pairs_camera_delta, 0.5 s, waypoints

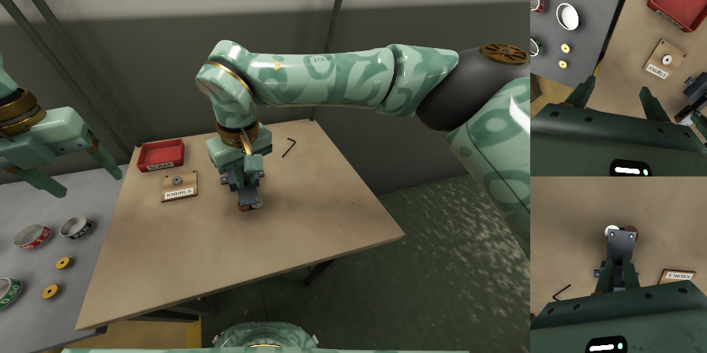R -44 8 398, 0 65 76, -84 42 -35, 17. L -323 8 322, 0 65 76, 89 -35 29, 79. Base. Camera 390, 0 -65 -76

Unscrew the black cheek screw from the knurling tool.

R: position x=+0 y=+0 z=+0 rotation rx=+0.1 ry=+43.5 rz=+51.5 | L: position x=-1 y=+0 z=-1 rotation rx=-0.4 ry=-0.1 rz=+0.2 | base forward=+0 left=+0 turn_left=-0.1
